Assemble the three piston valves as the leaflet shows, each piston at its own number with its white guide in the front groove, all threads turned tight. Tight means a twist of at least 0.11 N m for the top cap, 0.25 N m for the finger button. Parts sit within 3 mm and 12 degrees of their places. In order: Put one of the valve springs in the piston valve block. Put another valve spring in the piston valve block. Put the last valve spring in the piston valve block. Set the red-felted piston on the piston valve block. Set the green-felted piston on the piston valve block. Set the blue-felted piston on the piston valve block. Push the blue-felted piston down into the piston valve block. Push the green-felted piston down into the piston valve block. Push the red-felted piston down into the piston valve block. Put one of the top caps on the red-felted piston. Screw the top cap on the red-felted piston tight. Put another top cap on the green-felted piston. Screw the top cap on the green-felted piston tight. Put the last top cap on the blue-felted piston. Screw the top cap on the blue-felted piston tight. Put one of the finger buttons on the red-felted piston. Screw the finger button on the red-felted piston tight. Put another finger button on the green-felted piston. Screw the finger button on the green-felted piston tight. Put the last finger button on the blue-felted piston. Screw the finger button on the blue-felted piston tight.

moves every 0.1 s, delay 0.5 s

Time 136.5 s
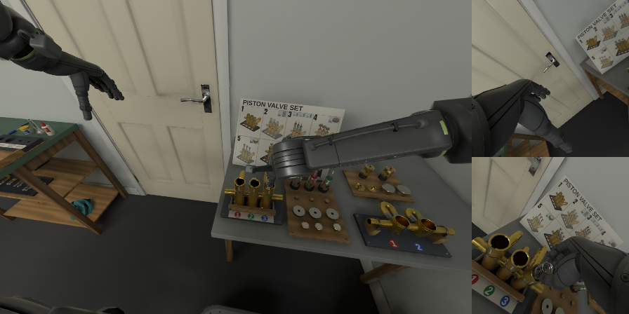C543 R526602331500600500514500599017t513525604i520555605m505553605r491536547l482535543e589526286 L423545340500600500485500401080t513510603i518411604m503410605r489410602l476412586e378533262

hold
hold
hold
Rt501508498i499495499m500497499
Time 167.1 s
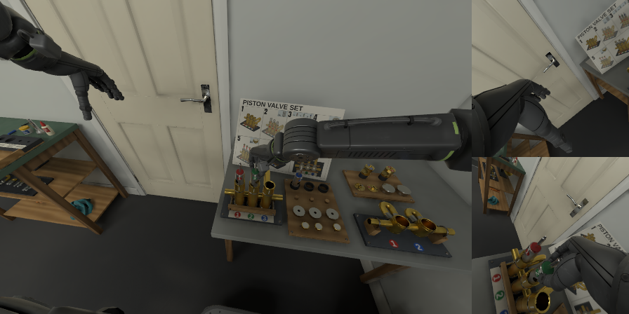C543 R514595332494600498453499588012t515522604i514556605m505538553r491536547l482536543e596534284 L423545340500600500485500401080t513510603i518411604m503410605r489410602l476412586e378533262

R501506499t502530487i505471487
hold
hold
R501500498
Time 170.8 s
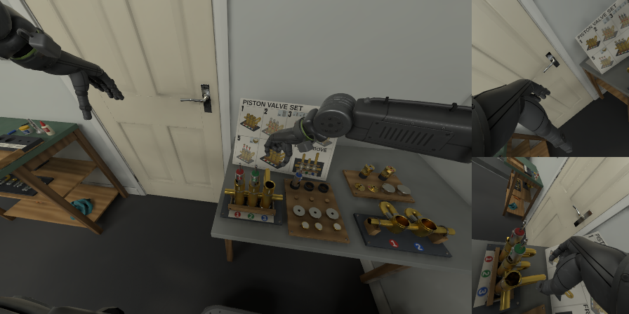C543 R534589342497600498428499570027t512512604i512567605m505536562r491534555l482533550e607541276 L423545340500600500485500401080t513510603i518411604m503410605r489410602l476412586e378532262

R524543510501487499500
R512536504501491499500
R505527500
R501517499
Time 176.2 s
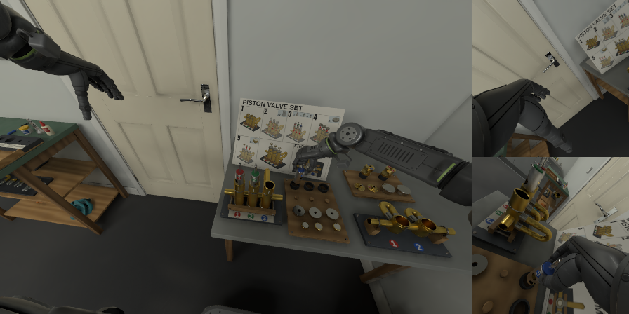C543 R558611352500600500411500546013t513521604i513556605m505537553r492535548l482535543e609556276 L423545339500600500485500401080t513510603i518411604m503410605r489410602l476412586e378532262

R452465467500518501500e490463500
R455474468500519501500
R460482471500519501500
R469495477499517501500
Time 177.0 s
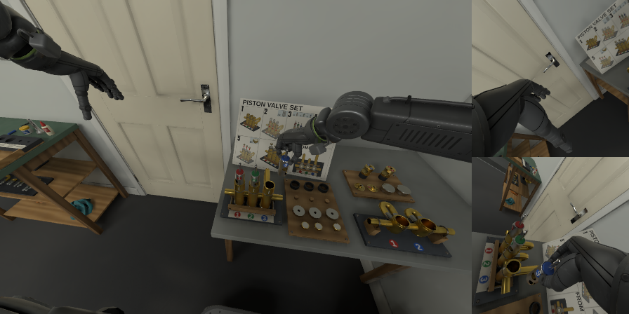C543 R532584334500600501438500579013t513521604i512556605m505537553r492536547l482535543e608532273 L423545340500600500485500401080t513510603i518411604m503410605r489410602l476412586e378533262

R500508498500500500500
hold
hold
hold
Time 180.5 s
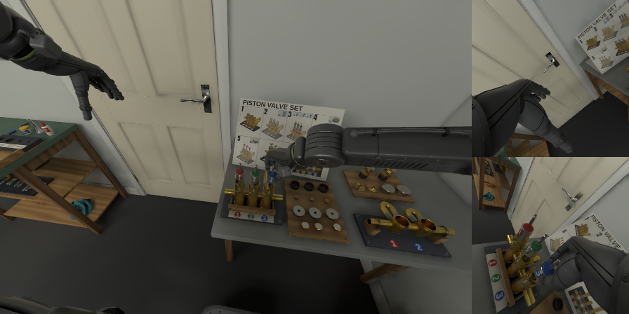C543 R526597331495600499456499590012t512522604i512556605m505537553r492536547l482535543e605536277 L423545340500600500485500401080t513510603i518411604m503410605r489410602l476412586e378533262

Rt501516495i503484495
R501501499t499500500i500499500
Rt500499500i500501500
Rt500499500i500501500
Rt500499500i500502500
Rt500498500i500502500
Rt501492500i500508500m500499504r500500501l500500502
Rt501491500i500509500m500500505r500498505l500499503
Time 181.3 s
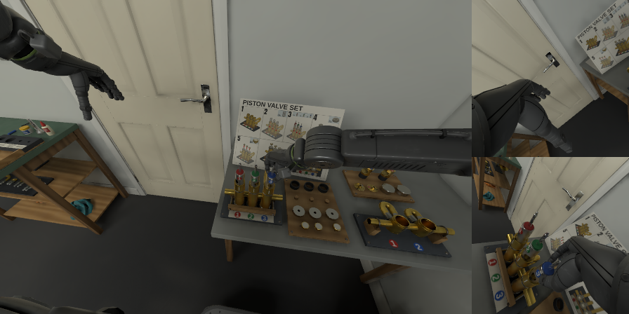C543 R526597331495600499456499590015t512520604i512557606m505537553r492536547l482535543e605536277 L423545340500600500485500401080t513510603i518411604m503410605r489410602l476412586e378533262

Rt500493500m500500506l500498505
Rt500497500m500500505r500499503
Rm500500504r500500502l500500503
Rm500500503r500500502l501500501
Rl501500501
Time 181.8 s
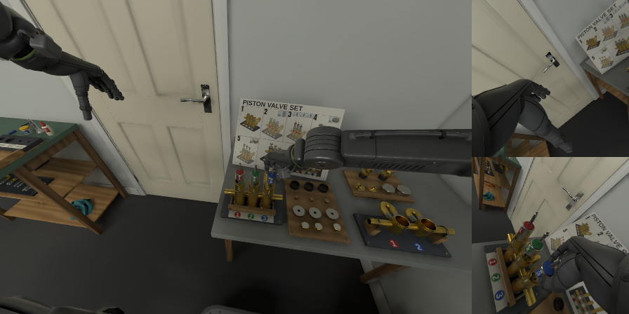C543 R526598331495600499456499590024t513513604i512565606m505537556r492535549l482534544e605536277 L423545340500600500485500401080t513510603i518411604m503410605r489410602l476412586e378533262

Rr500500502l500500501
R500494498r500500502l500500501
R500484498l500500501
R500473499
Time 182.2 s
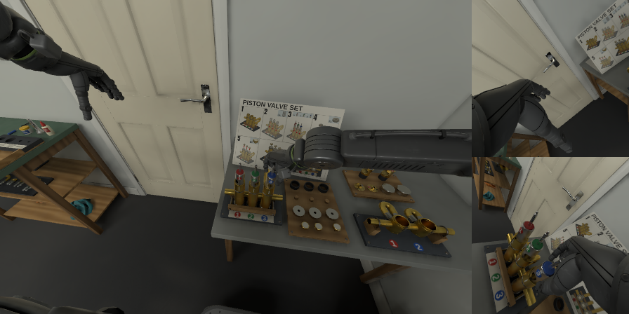C543 R526598331495600499456499590029t513510604i512568605m505537562r492534553l482533549e605536277 L423545340500600500485500401080t513510603i518411604m503410605r489410602l476412586e378533262

R501463499e500482492
R501463499e500482492
R501469498e499485494
R500480499e499491497
R501490499
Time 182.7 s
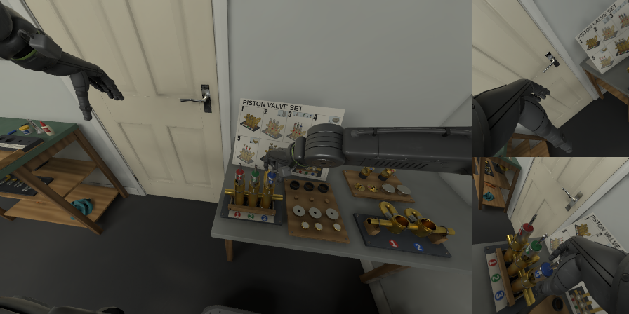C543 R526594331495600499456499590029t513510604i512568605m505537562r492534555l482533550e605535277 L423545340500600500485500401080t513510603i518411604m503410605r489410602l476412586e378533262

hold
hold
hold
R496503496500508499500t500497500i500503500
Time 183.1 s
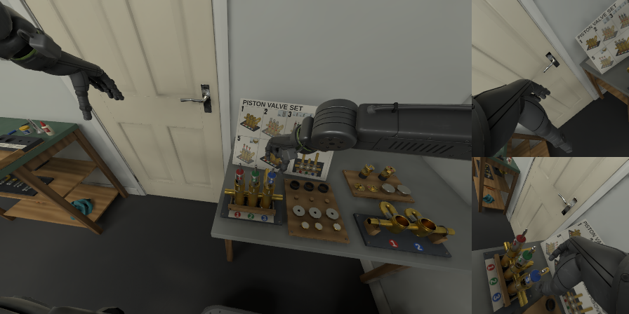C543 R526583331495600499456499590029t513510604i512568605m505537562r492534555l482533550e605529274 L423545340500600500485500401080t513510603i518411604m503410605r489410602l476412586e378533262

R493508494500516498500t500493500i500508500
R489517493500521497500t500493500
R490523493501523497500
R492524495501523497500e475498520
R496521497501522497500e478497517
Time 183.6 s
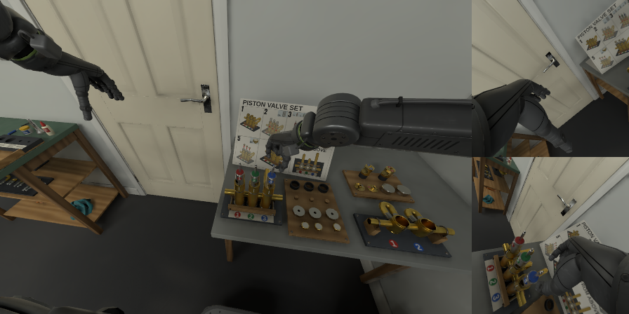C543 R526582331495600499456499590029t513510604i512568605m505537562r492534555l482533550e604529274 L423545340500600500485500401080t513510603i518411604m503410605r489410602l476412586e378533262

R499518498501516498500
R500517498
R501519498500503500500
R502524498
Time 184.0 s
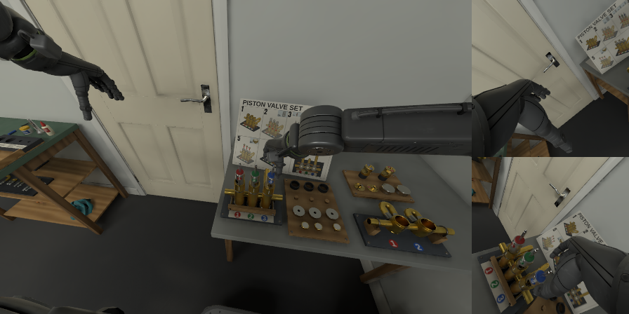C543 R523588329498600499479500598040t512504605i512575606m505537562r492534555l482533550e598527280 L423545340500600500485500401080t513510603i518411604m503410605r489410602l476412586e378533262

R502528500
R502529500
R501527499m499500503r500500502
R502525498
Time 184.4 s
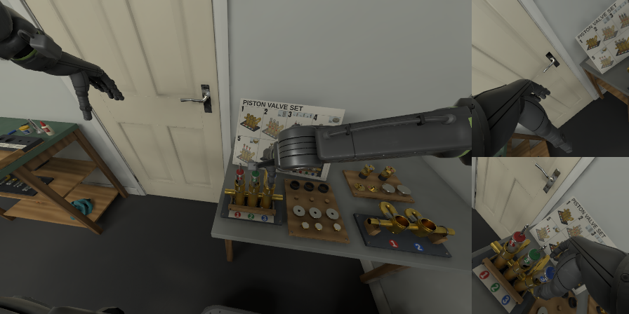C543 R522593329500600501496499600040t512503605i512576605m506537561r492534554l482533550e593528284 L423545340500600500485500401080t513510603i518411604m503410605r489410602l476412586e378533262

R502522498m499500504e498511505
R502519498m500500504r499500502
R501515499
Rm500500505
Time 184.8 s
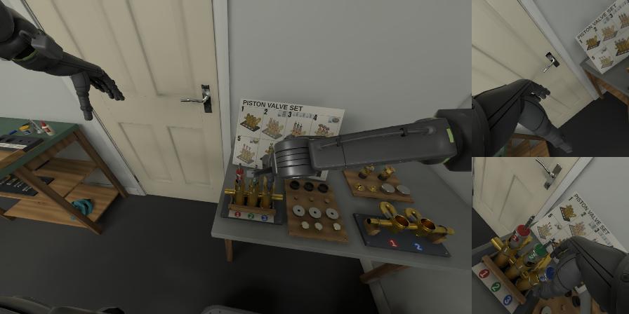C543 R522601329500600501496499600040t512503605i512576605m506537560r492534554l482533550e593532286 L424545340500600500485500401080t513510603i518411604m503410605r489410602l476412586e378532263

Rm500501505r500500502
hold
Rr500499502
Rm501501506
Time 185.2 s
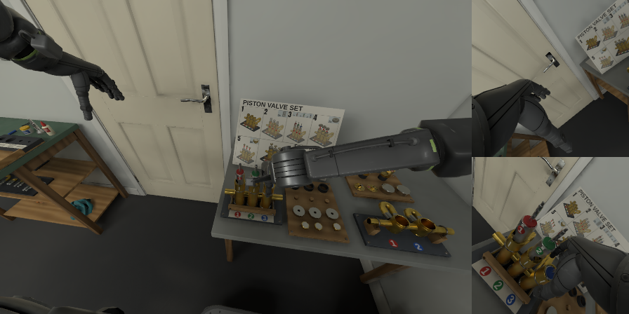C543 R522606329500600501496499600040t513503604i512576605m505536561r492534555l482533550e592535288 L423545340500600500485500401080t513510603i518411604m503410605r489410602l476412586e378532263

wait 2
R502498498r500500502
R502487498
R502472499m499502505
R501458499e504476488
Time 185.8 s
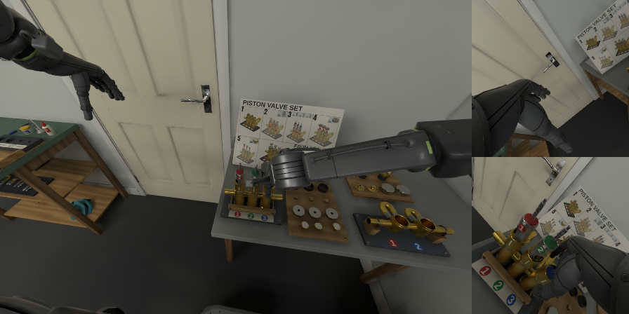C543 R522606330500600501496499600040t513503604i512576605m506536561r491533555l482533550e592535288 L423545340500600500485500401080t513510603i518411604m503410605r489410602l476412586e378532263

R500455498m499500498r500500499e502474488
R498461497m500499496
R488472500m500499496
R478483503
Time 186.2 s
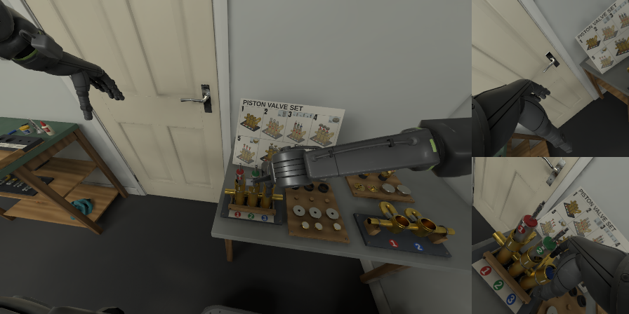C543 R522603329500600500496500600041t513503604i512576605m506537567r491533557l482533550e593533286 L423545340500600500485500401080t513510603i518411604m503410605r489410602l476412586e378532262

R470494504
R470503503
R478509501
R488514500
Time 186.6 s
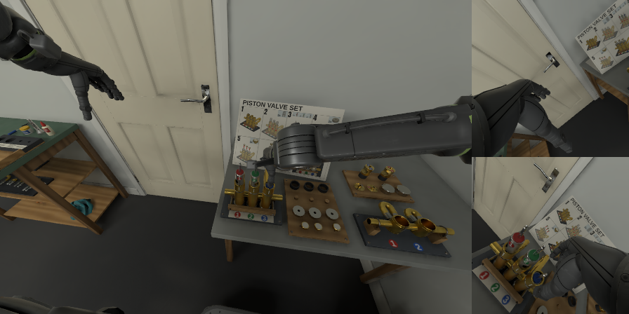C543 R521590329500600500496500600041t513503604i512576605m505537564r491533556l482533550e593525283 L423545340500600500485500401080t513510603i518411604m503410605r489410602l476412586e378533262

R497516499e493506506
R500517499
R501520499
R501524499r500501500
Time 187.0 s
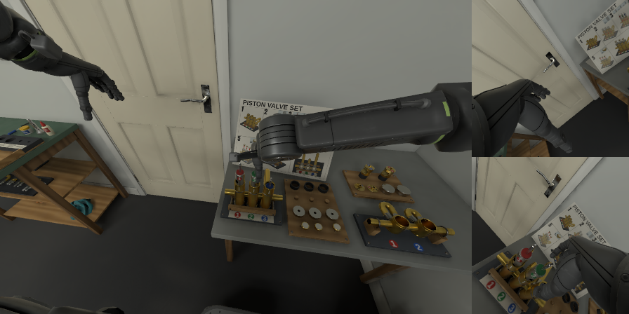C543 R512590330500600500496500600040t513503604i512576605m505537563r491533556l482533550e584525288 L423545340500600500485500401080t513510603i518411604m503410605r489410602l476412586e378533262

R501527499
R501526499
R502525499
R502523499
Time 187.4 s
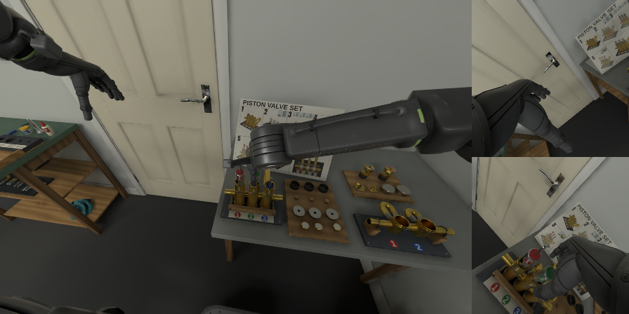C543 R510594331500600500496500600040t513503604i512576605m505536562r491533555l482533550e582527290 L424545340500600500485500401080t513510603i518411604m503410605r489410602l476412586e378533262

R502520498
R501518498m500500502e497508504
hold
hold
